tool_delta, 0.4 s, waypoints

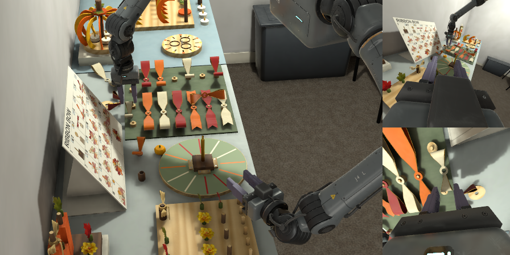R -246 1202 1775, 4 100 -4, -100 4 -5, 36. L 106 1038 1151, -56 0 83, 83 0 56, 43. Base. Camera 1255, -1 60 80, 100 2 0

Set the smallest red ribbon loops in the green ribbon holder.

R480511482498502546500 L500500500 B500500500
